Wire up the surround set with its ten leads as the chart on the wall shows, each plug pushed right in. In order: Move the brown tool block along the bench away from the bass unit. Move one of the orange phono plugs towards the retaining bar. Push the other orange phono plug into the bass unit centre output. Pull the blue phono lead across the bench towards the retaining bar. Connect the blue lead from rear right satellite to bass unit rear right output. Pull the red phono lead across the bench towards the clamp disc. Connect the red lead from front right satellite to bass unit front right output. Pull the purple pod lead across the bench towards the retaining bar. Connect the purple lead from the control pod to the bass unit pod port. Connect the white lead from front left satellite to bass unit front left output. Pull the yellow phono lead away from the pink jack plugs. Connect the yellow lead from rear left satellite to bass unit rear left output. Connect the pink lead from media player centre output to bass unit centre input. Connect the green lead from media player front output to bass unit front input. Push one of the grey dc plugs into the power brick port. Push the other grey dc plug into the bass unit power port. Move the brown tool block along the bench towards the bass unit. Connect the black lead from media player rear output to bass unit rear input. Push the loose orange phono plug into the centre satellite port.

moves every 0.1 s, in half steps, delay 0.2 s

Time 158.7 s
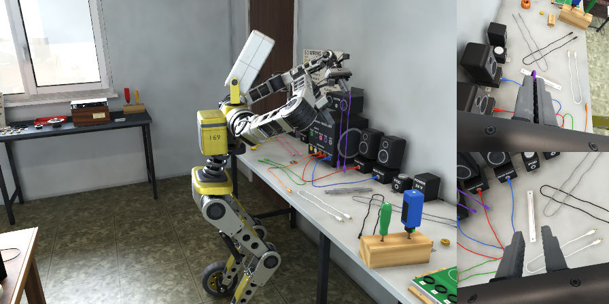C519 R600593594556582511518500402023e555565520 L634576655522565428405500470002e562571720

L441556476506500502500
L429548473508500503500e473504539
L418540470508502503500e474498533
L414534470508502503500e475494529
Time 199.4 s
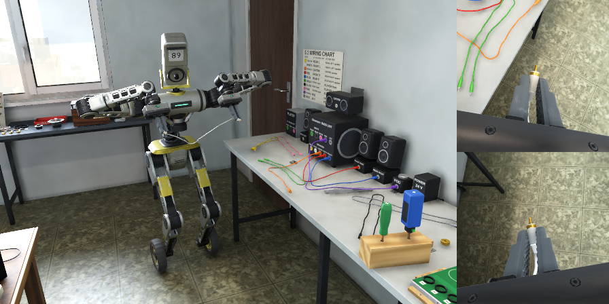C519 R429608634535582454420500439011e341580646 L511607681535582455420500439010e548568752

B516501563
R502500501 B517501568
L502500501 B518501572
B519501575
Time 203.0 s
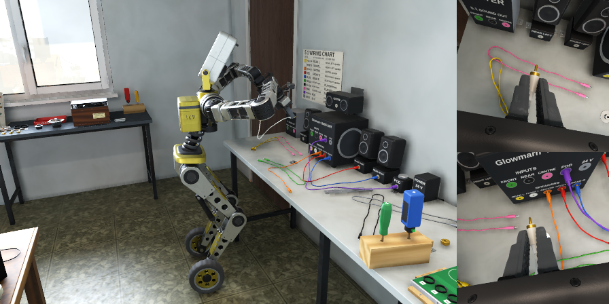C519 R582613701554582519533500406011e536582622 L568608776553582520534501406010e510565834

R532558510 L577542451
R529560511e510518507 L572558460
R528562509 L564572467
R523562509 L554582474
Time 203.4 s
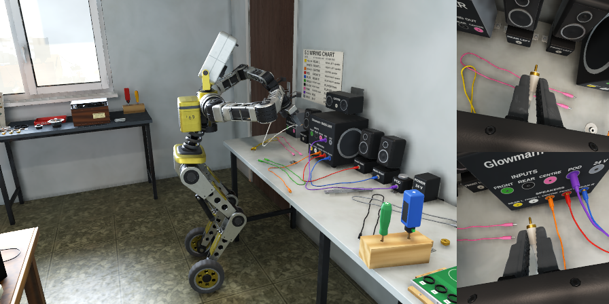C519 R590625704554582519533500406011e540587625 L585615765553582519534501406010e522566820

R521564508 L547588481
R521562508 L545590485
R523562506 L545590485
R523564509 L544592486
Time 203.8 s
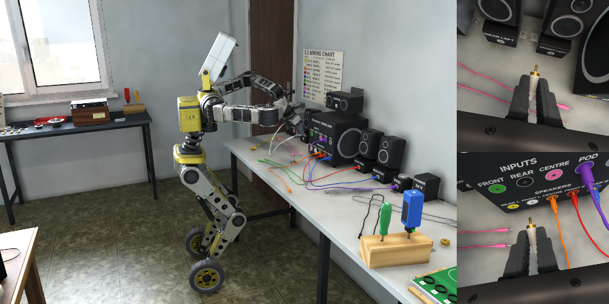C519 R596639706554582519533500406011e542592627 L597633759554582519533500406010e531576811

R521564508 L544592486e519554462
R520560506 L544590486e516554460
R520554506 L544588486e515554454
R517548507e510514517 L537578489
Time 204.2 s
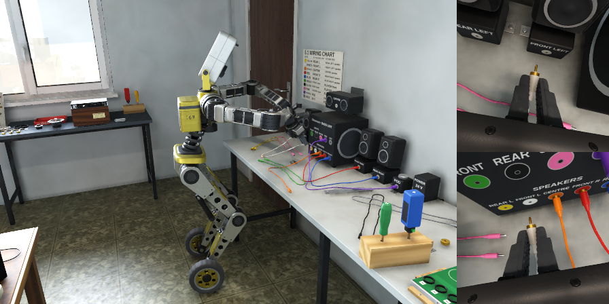C519 R601653708554582519533500406011e544598630 L606653756554582519533500406010e536588803

R514540505e506514512 L528562491
R509520501e503510507 L518534495
R502508501
hold
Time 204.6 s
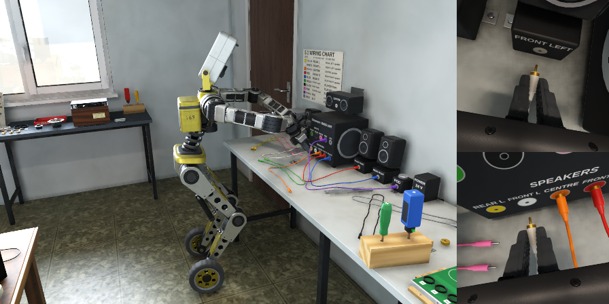C519 R604663709554582519533500406011e546602633 L614668753554582519533500406010e538599794

hold
R512498504 L508502506
R524496507 L518504510
R523496509 L519504508
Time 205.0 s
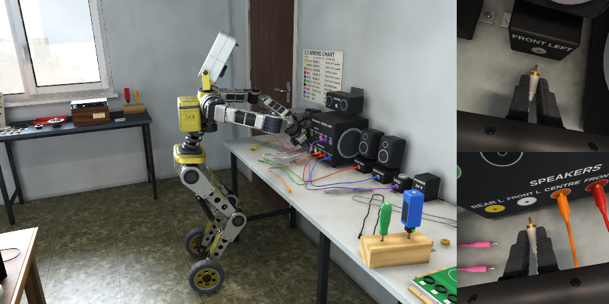C519 R605663709554582519533500406011e546603634 L614669753554582519533500406010e538600793

R515498506 L517500504
R512500504 L513498502
R509500501 L510500502
R506500502 L508500503
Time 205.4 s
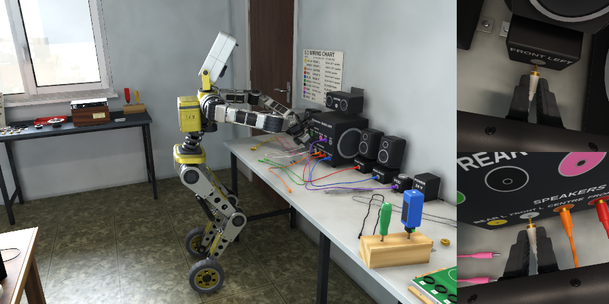C519 R609663710554582519533500406011e548603636 L618669755554582519533500406010e538601791

R508500503 L505502503
L505502503
hold
hold
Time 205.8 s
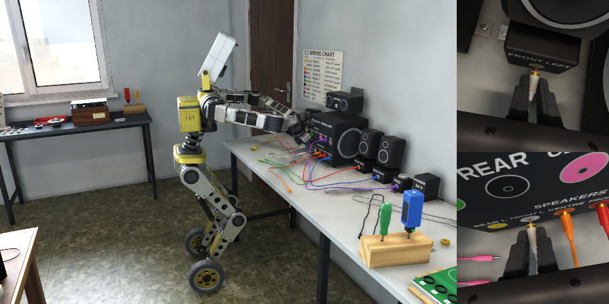C519 R610663711554582519533500406011e548603637 L619669755554582519533500406010e538602790

R510500502 L509502504
R515500506 L513502506
R518500505 L515502506
R521500508 L519502508
R526500508 L523502509
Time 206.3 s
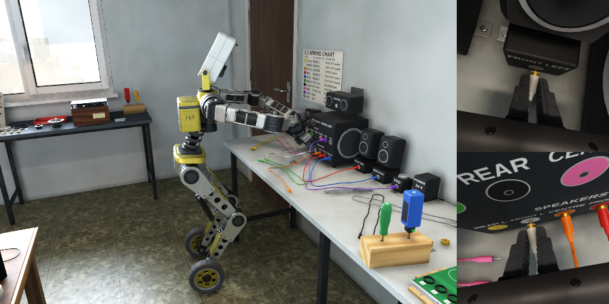C519 R611663711553582519533500406011e549603638 L620669755553582519533500406010e538602789

R528500509 L525502510
L519502508
hold
R512498504 L508500506
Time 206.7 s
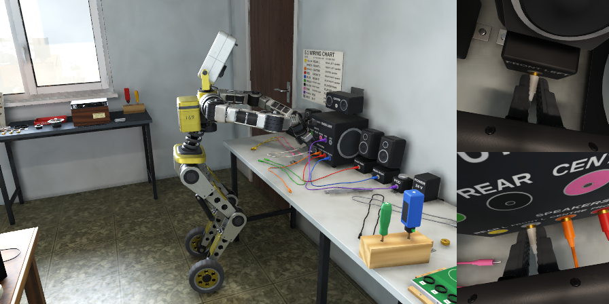C519 R612663711552583518533500406011e550603639 L621669756552583519533500406010e538603787

R506498502502500497515 L501500503501500496516
R504498501 L499500502
hold
L500502500
